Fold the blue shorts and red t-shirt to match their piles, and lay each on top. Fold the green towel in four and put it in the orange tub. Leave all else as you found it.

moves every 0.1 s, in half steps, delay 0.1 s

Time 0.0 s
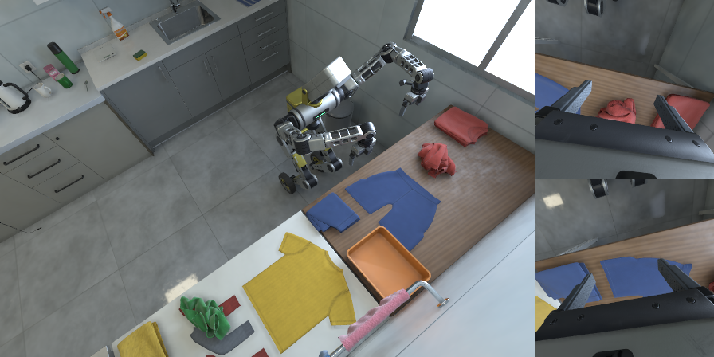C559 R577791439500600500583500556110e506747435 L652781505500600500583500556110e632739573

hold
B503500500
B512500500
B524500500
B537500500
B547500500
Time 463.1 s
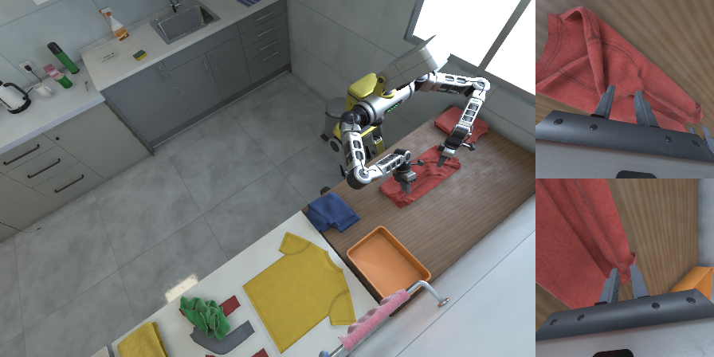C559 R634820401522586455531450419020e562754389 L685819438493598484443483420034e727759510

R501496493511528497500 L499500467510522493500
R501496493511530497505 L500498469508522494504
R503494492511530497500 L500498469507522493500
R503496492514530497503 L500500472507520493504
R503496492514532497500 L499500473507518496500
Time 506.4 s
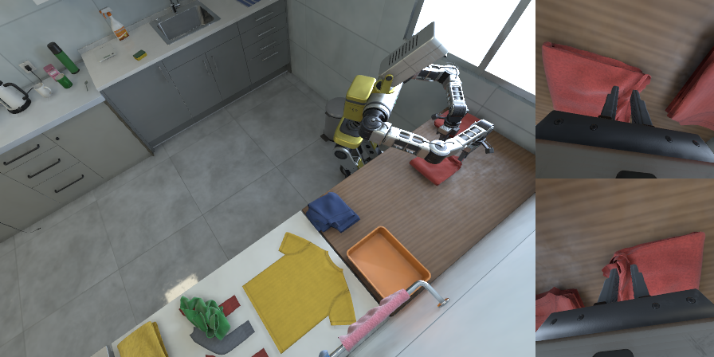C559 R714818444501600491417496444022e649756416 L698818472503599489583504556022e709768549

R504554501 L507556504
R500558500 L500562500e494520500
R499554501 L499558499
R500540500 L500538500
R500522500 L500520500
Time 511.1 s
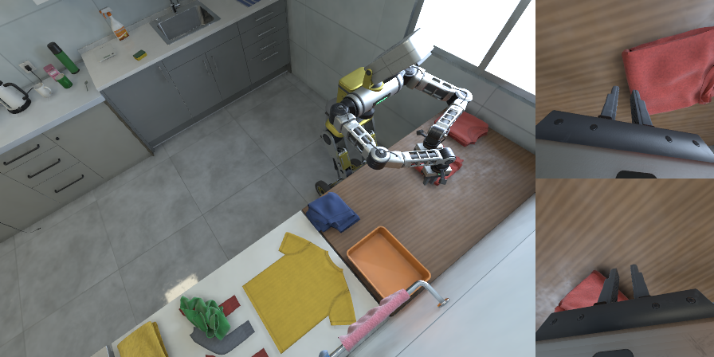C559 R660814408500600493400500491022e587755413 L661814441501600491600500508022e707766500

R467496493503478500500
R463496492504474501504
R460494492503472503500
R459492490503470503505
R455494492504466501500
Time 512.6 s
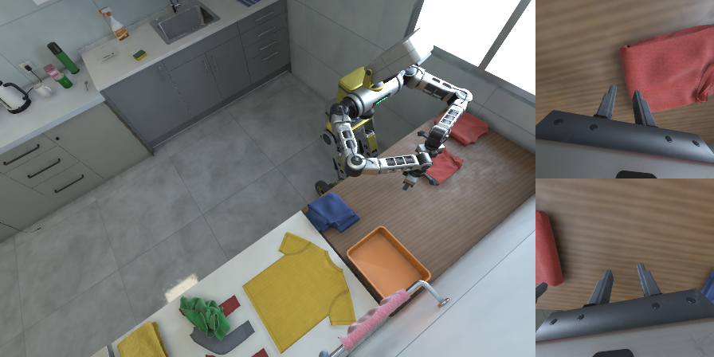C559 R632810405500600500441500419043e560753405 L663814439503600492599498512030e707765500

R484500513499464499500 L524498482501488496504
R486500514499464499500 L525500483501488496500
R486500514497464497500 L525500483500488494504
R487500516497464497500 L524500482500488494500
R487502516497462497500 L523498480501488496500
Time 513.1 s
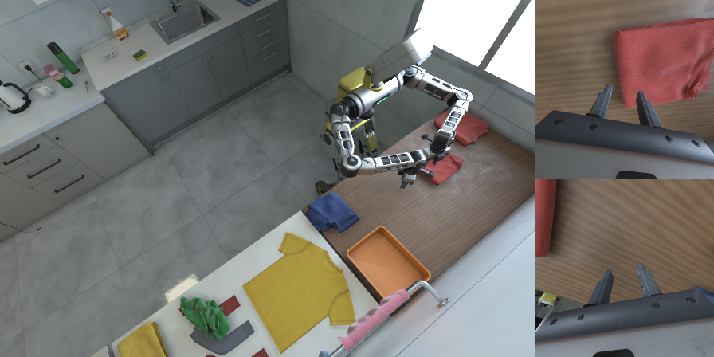C559 R628810409502600498471499404043e555753405 L670814435507600494597494523043e705764498

R487502516497462497500 L520500480501488496500
R487500516494464497500 L517500480499488496500
R486500514494466497500 L516502482499488496500
R487500513497468497500 L513502482500488497500
R490500513497470497500 L511506480501486496500
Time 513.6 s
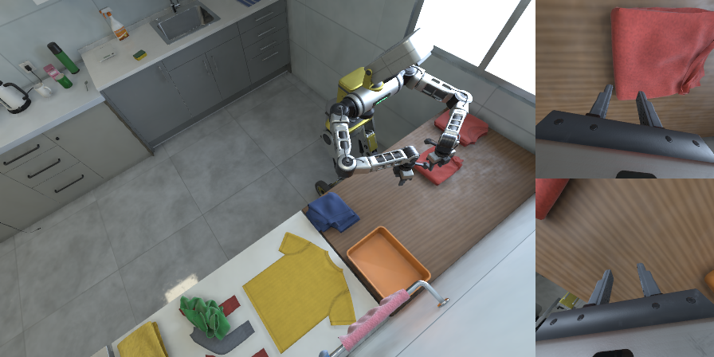C559 R625810413506600495506495400043e550753405 L675814429512599495594490533043e703764495

R490500513497472497500 L510508479500486494500
R492500511496476499500 L508510480499486496500
R492500508497478500500 L507510479499486496500
R494500508499482499500 L507512479499488496500
R496500507499486499500 L507510482499490496500
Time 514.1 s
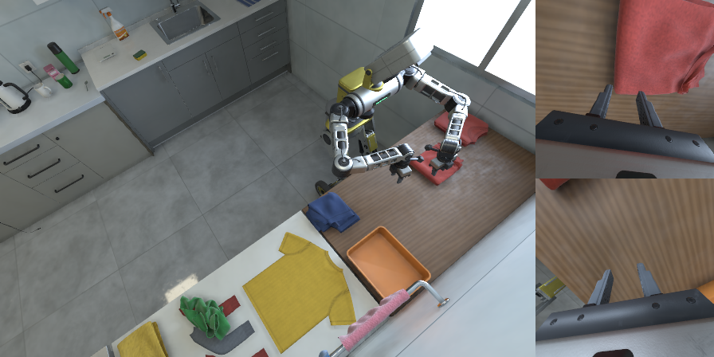C559 R622810416509599494530491405043e546753405 L677816424516599497588487545043e700764490

R497500503500492500500 L504506490499492499500
hold
R500500500500500500500 L499500499500500500500
hold
L500500500
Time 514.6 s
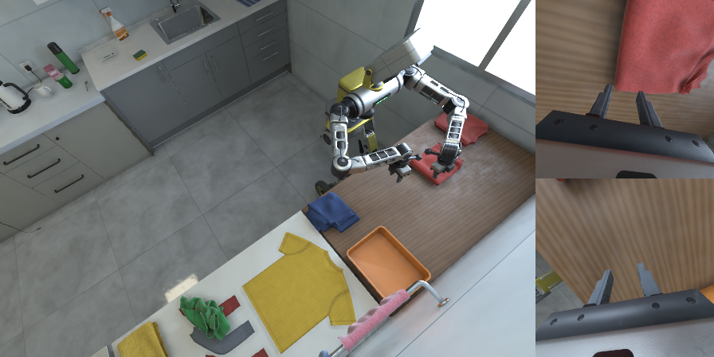C559 R621810417510599494537491407043e545753405 L678817421518598498585486551043e698764489

R500500500500498500500
R503500506497492500500 L503504494500496500500
R507500510497484500500e507492499 L504508487500492497500
R510500513496478499500 L503510486500492497500
R510502516496476499500 L501506490499494499500
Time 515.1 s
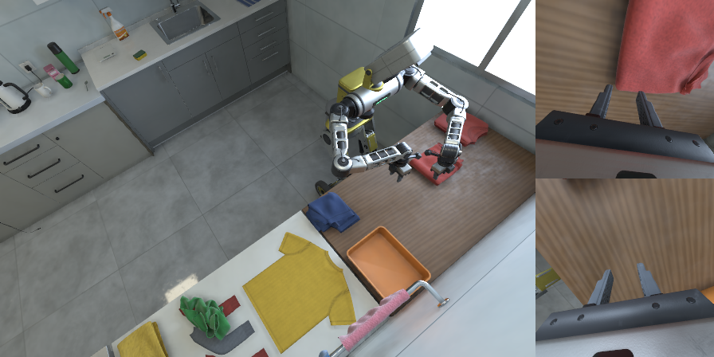C559 R622810418510599493542490410043e546753405 L679818420519598498584485553043e696765487

R510502518494474500500 L501504496
R513502518494470500500
R514502520493468499500
R514504523493466499500
R514504523493466499500
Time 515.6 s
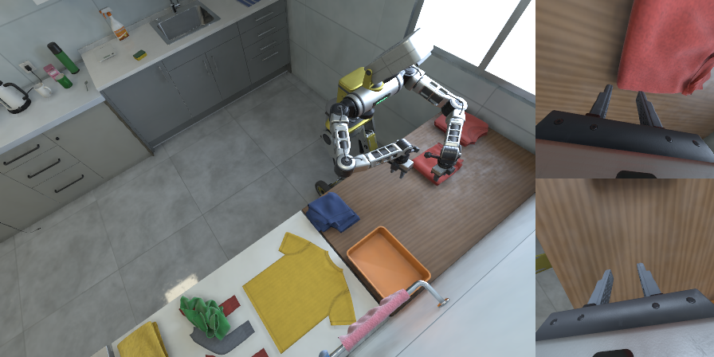C559 R625811422513599492562485423043e550753405 L679819419519598498582485555043e695765487

R516502521493466499500
R517502523492464500500
R518504521492464500500
R518504521494466500500
R520504520494468500500
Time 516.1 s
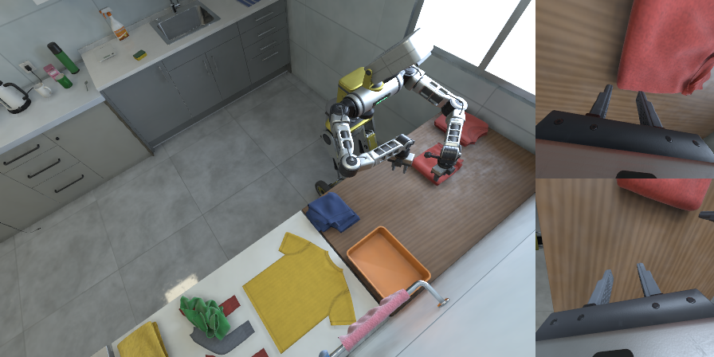C559 R630812429517598489585480451043e555753405 L679819419519598498582485555043e695765487

R521504518492468500500
R523504517492470500500
R524504516493470499500
R525504517493470499500
R527506518492470500500
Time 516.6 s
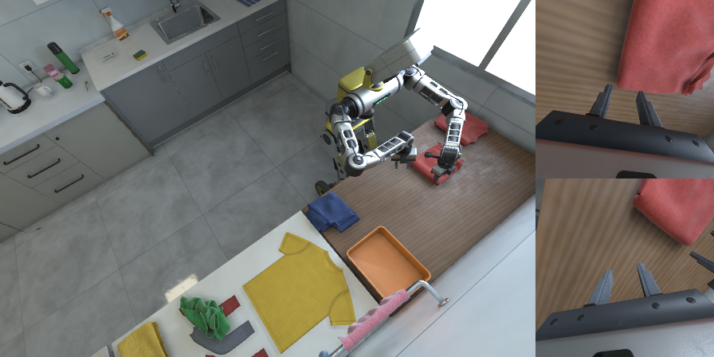C559 R636813434521597488595477480043e562753405 L679819419520598498582485555043e696765487

R530506518490470501500
R533508518490468501500e538490507
R535508521490468501500e540494508
R534508523490468501500e538498510
R534508523489470500500
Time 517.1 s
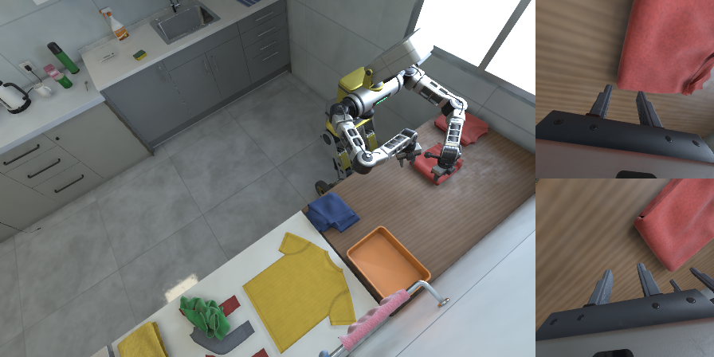C559 R644815439524596486597478510043e572752407 L679819419520598498582485555043e695765487

R533510521489470500500
R533510521490472501500
R531508520492474500500
R530508518492474500500
R525508517492478500500
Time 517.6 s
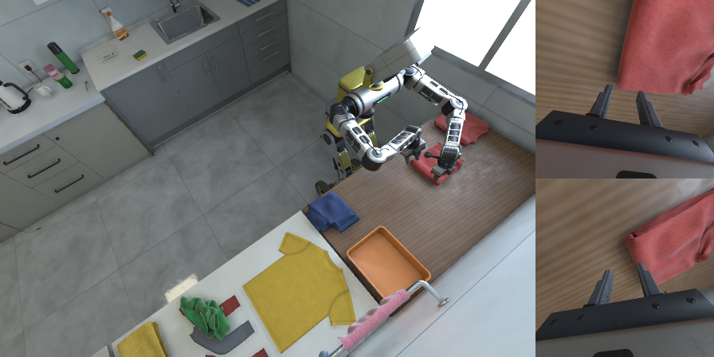C559 R653817445527595483590481538043e582752411 L679819419519598498582485555043e695765487

R523506514493480501500
R518504513494484500500
R514504508496488499500
R507502504
R501500501500498500500
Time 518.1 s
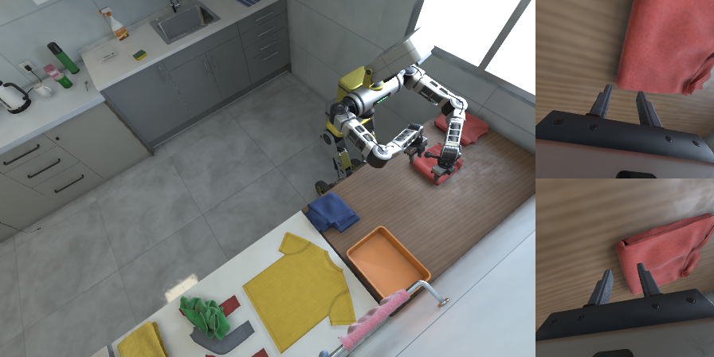C559 R658819448529594482583484553043e588752413 L679819419520598498582485555043e695765487

hold
R500500500
R500502500
R500508500 L500508500
R501516501501500501500 L499516501503500500500
R503522503 L499522501
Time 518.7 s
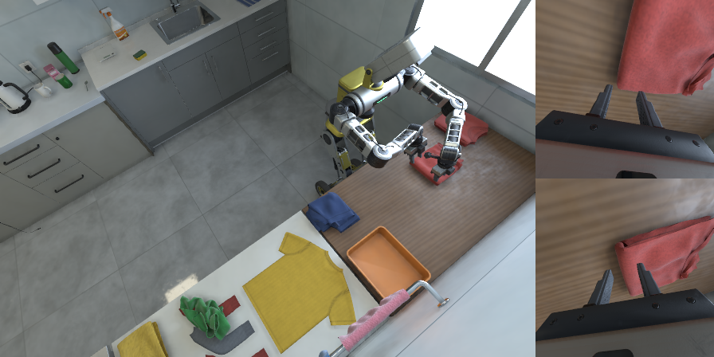C559 R659820449530594483582484555043e588752414 L679820419519598498582485555043e695765487

R504524501501500501497 L499524501
R503524503501500501497 L499524501501500501500
R501524501 L500524503
R501524501 L501522501
R504520501 L501522501
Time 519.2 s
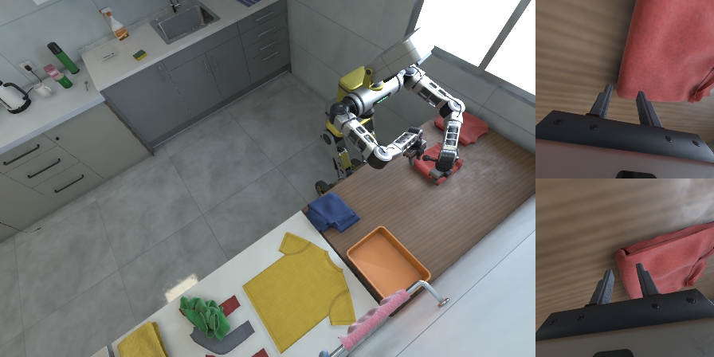C559 R660827449528594484582485555040e589756415 L679826419519598500582484555043e694768486

R504520501 L500522500
R501520501 L501520501
R501518501 L504518501
R503514500 L504518501
R503512500 L501516501
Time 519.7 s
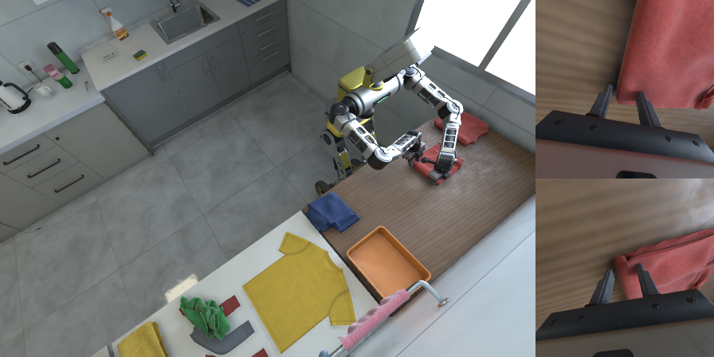C559 R660831450529594484582485555040e590759416 L680831419519598500582484555043e694770487

R500510500 L500510500
R500506500 L500504500
hold
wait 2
L501502501
R500504500 L501506501
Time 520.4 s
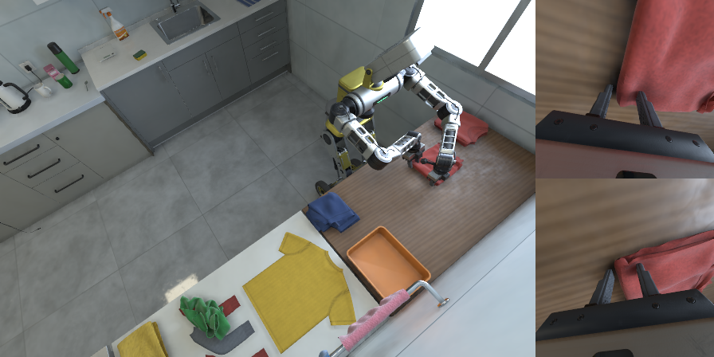C559 R661833449529594484582484555040e590760416 L680834420519598500582484555043e693772487

R503506500 L500508500
R503506500 L501506499
R501504499500498500495 L503506500500500500492
R503506500
R503506500500500500494 L501504501500500500490
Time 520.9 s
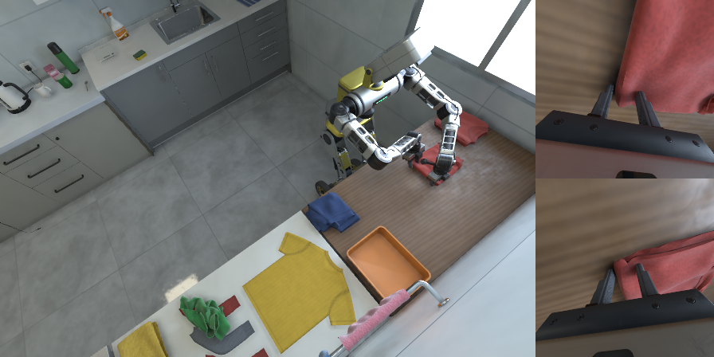C559 R661834450529594484582484555035e591761416 L680835420519598500582484555035e693772487

R503506500 L503506503500500500490
R503506500500502503490 L503506503500500500497
R503506500500500503490 L504506501
R503508500499500501496 L504508501500500503490
L504508501500500503490
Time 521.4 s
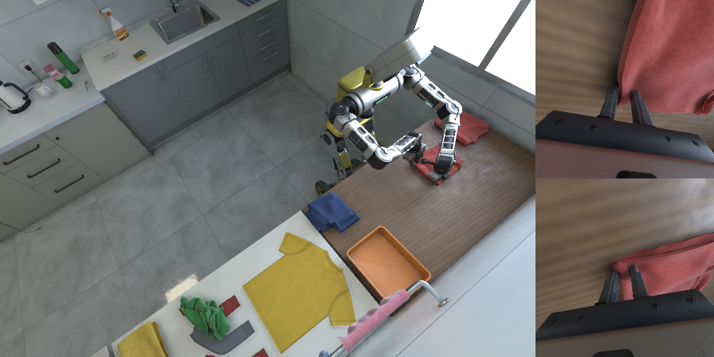C559 R662834450529594484582484555020e591761417 L681835420520598500582483555023e694772488

R501508501501500501491 L503508503500500500494
R501506501501500501491 L504508504
R501506501501500501497 L507510504501500501494
R504506501 L507510504501498501494
L504512504
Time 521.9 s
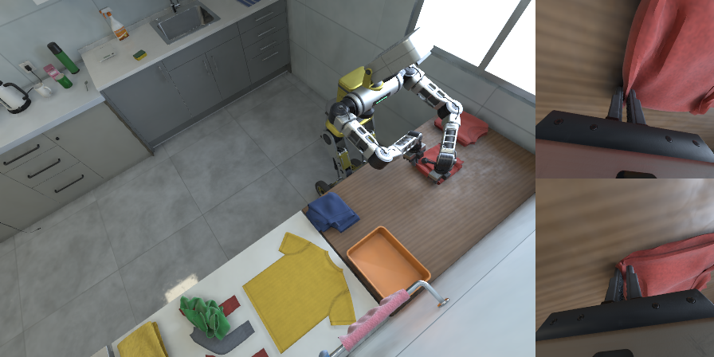C559 R662834450529594484582484555007e592761417 L681834420519598500582484555008e694772488

R503506503 L504510504
hold
L503508503
hold
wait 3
R503500503 L506502503
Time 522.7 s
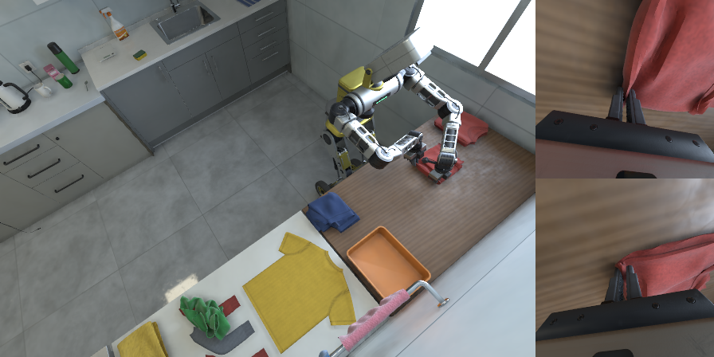C559 R663834451529594484582484555007e592761417 L682834421519598500582484555008e695772489

R504490504 L507494504
R504482504 L508486506
R504476504500500500500 L507480504
R506472506 L507474504
R506472506 L507472504
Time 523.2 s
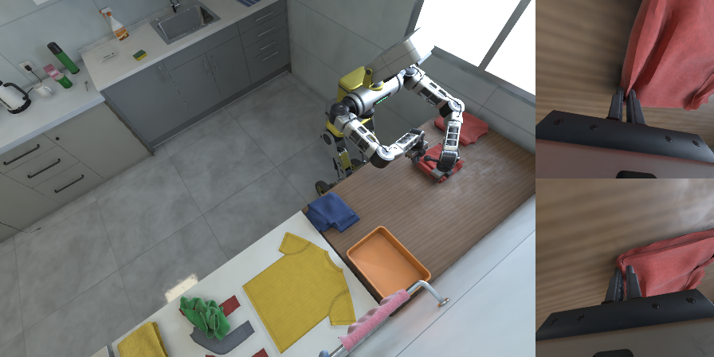C559 R664830451529595484582484555007e593759417 L683830422519598500582484555008e696771489

R507470504 L508470506500502500500
R507468504 L508468506
R507466504 L510468504500500500500
R507466504 L511468506
R510466507 L511466508
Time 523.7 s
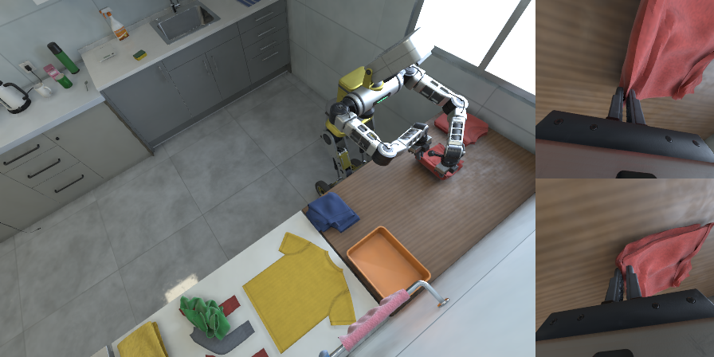C559 R666822453529595484582484555007e594755418 L685822423519598500582484555008e699767491

R513464510 L513464510
R516460510499500501500 L517462511
R520460511 L518460513
R521458513 L521458513499500501500
R521458516 L521458513
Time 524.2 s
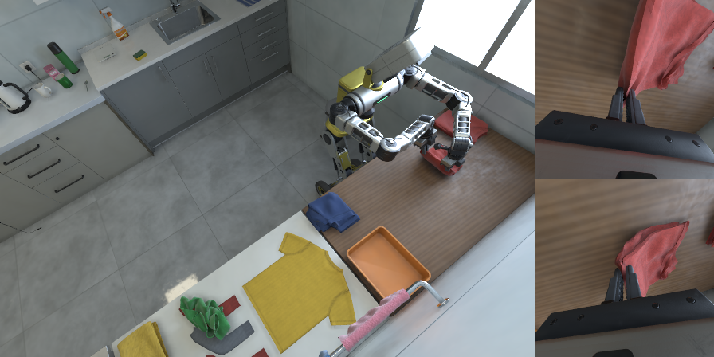C559 R670811455528595484582485555007e598749420 L690811426519598500582485555008e703763494

R521456516 L521456513
R523456514499500501500 L520456514
R518458513 L518458513
R517460511 L517458511500500503500
R514460508 L514460508e510474510
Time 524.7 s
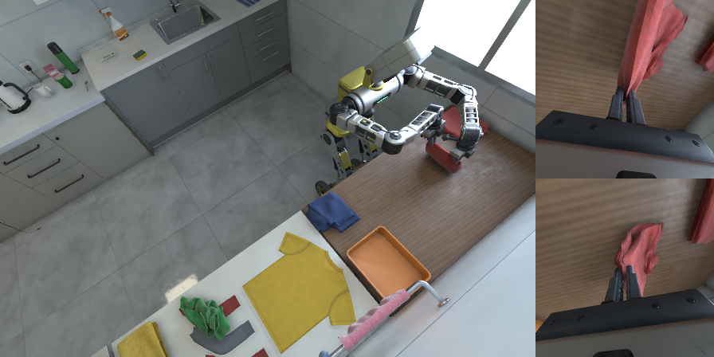C559 R675800459527595483582486555007e603743424 L695801430518598499582485555008e707758498

R514460508499500501500 L514462508e510466510
R511462508 L513462507499500501500e508464508
R511462508499500501500 L513462507e508470511
R510462507499500501500e504488510 L510462507499500501500e506476508
R510464507499500504500e511484517 L508464506499500501500e503474508
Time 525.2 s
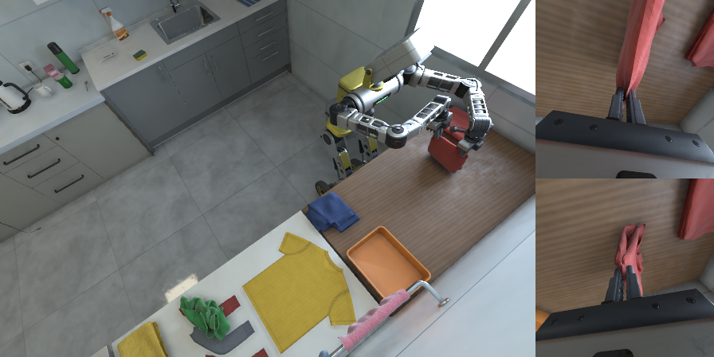C559 R679789461526595482582488555007e606738428 L699789432516599498583488555008e709750501

R508464506 L508464506499498501500e504468510
R508464506499500501500 L508464506497498503500e503470506
R506466503497500503500 L507466504499500504500e501478504
R506466503 L504466501e500476506
R503464503497500503500 L503464503499500501500e499470504
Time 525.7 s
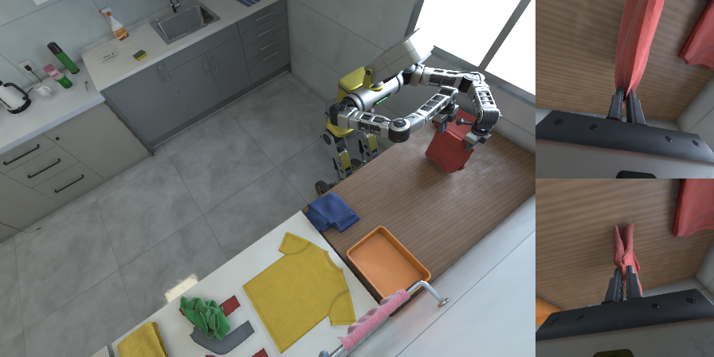C559 R681779463523595481583491556007e608733433 L701779433513599497583491555008e710743503

R501464501 L501464501497500503500e499472504
R501464501497500503500 L501464501497500503500
R503466500 L503466500497500503500
R501472501499500501500 L501472501
R501478501500500503500 L500478500499500501500e497480503
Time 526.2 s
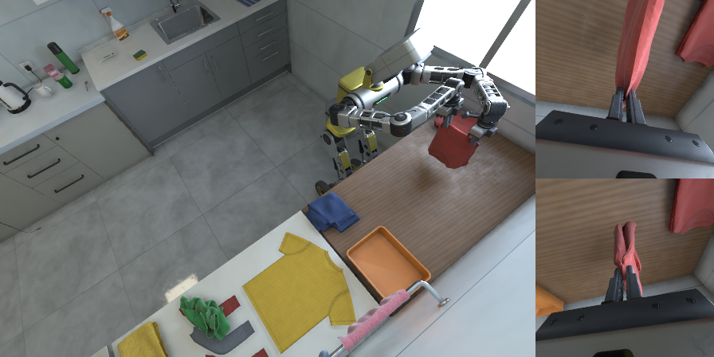C559 R681770463521595479583494556007e609728436 L701771434511599495583494555008e710737504

R500488500 L500486500
hold
R500500500
hold
hold
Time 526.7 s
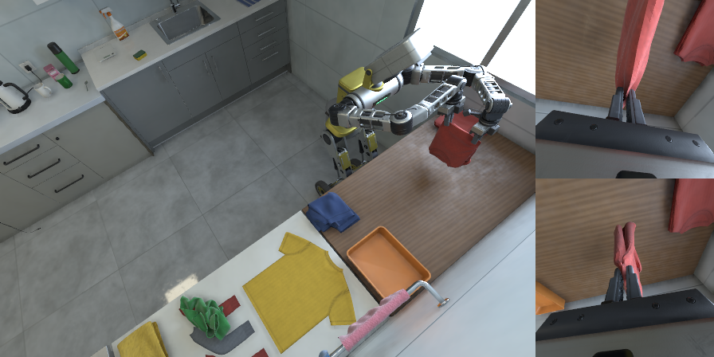C559 R681767463520596479583495556007e610727437 L701767434510599494583495555008e709734505

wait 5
B500500502
B500500508
B500500519
L500500500 B500500530
L501500501 B500500541
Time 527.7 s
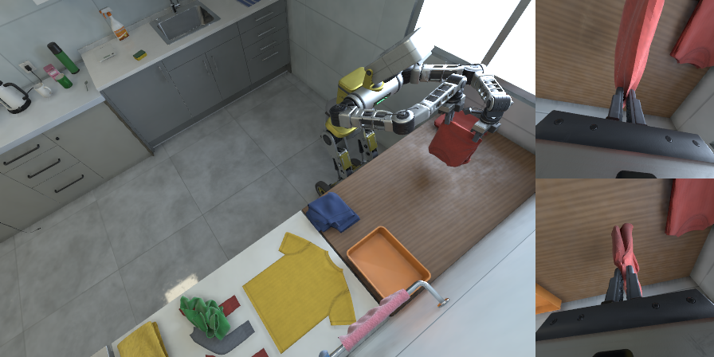C559 R684767467521596480581495559007e612727438 L704767438511599495581494559008e710734508

R501500501 B500500550
L501500501 B500500559
R500500503 L501500501 B500500566
B500500572
B500500576
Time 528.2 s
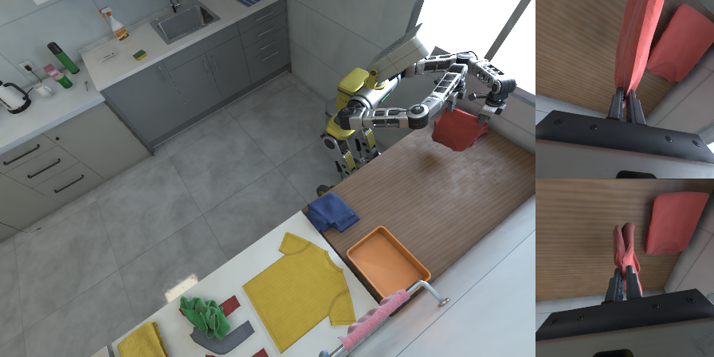C559 R693767487525596484566495575007e628727444 L719768464511599497567495574008e710734531

L500500503500498500500 B500500578
B500500578
B500500577
B500500575
B500500571
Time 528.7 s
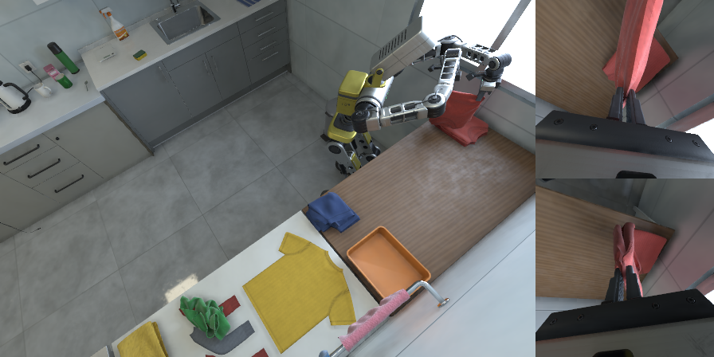C559 R698767518528596492542495591007e648727457 L730768504512599500542495591007e702734565

B500500565
L500498497 B500500558
B500500550
B500500540
B500500529
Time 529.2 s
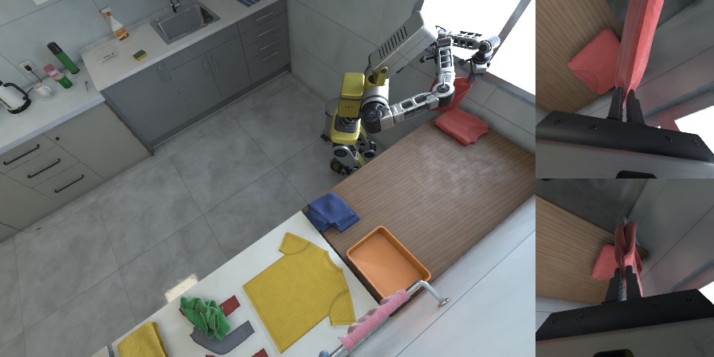C559 R696767542529596498521495598007e661727472 L730767534511599503521495598007e688734589

L500500497 B500500518
R500500497 B500500508
hold
hold
hold
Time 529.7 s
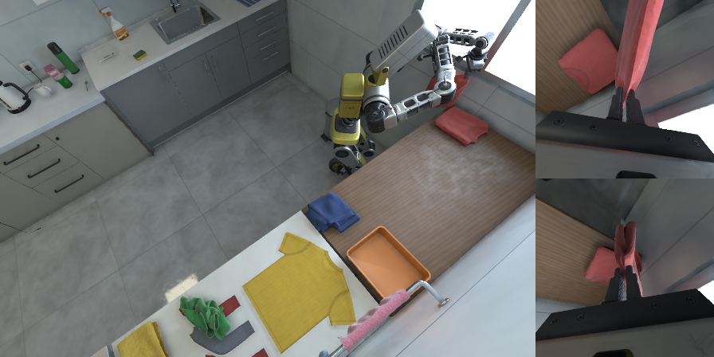C559 R695767546529596500516495599007e664727476 L729767540511599504516495599007e684734595

hold
hold
hold
hold
hold
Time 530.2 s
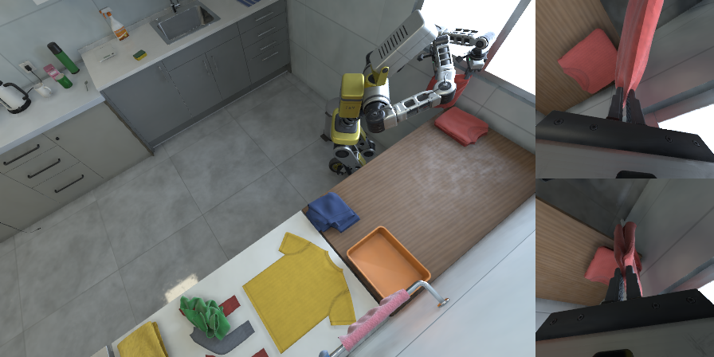C559 R695767546529596500516495599007e664727476 L730767540511599504516495599007e684734595

hold
hold
hold
hold
hold
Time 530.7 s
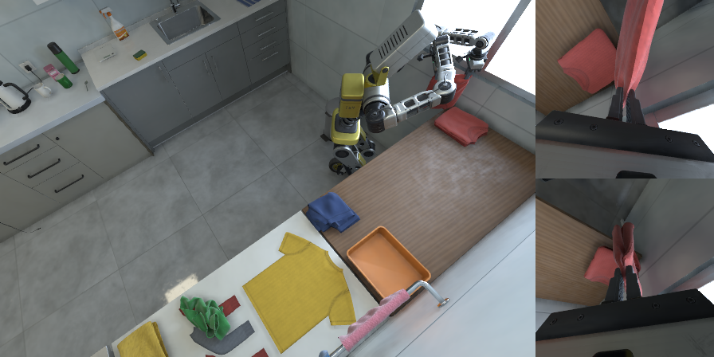C559 R695767546529596500516495599007e664727476 L729767540511599504516495599007e684734595

hold
hold
hold
hold
hold
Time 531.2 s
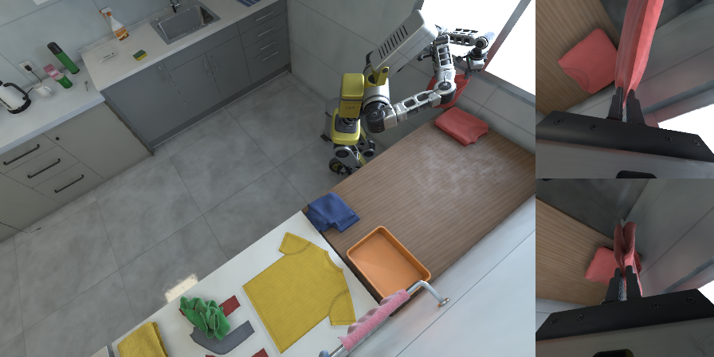C559 R695767546529596500516495599007e664727476 L729767540511599504516495599007e684734595

hold
hold
hold
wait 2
R501500499 L501500499
R504498490497496500500 L506498494497496500500
